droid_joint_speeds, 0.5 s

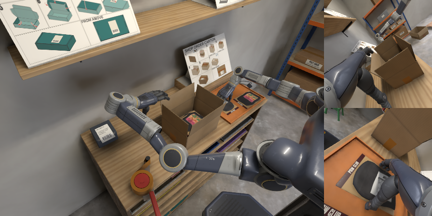R joints 41 66 -74 35 102 -86 -102, 559 -302 15, 0 3 -100, 1 100 3, 96, tips 16 -19 119, 21 113 120, 4 113 122, -13 111 120, -28 105 102. L joints 36 86 -52 27 114 -108 -86, 587 270 283, 0 -37 -93, 0 93 -37, 96, tips 15 36 106, 21 -129 107, 4 -130 108, -12 -131 104, -31 -125 83. Torso joints 593. Base. Camera 74 648 932, 55 -45 -70, -63 -78 0

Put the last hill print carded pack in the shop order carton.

[0.08, 0.08, 0.05, 0.19, -0.01, -0.10, 0.16, 0.00, -0.004, -0.004, -0.001, 0.000, -0.005, 0.001, 0.000, 0.000, 0.000, 0.000, -0.002, 0.000, 0.000, 0.000, 0.000, 0.01, 0.00, 0.00, 0.02, 0.00, 0.00, 0.01, 0.00, 0.000, 0.000, 0.000, 0.000, 0.000, 0.000, 0.000, 0.000, 0.000, 0.000, 0.000, 0.000, 0.000, 0.000, 0.000, 0.000, 0.000, 0.000, 0.000]
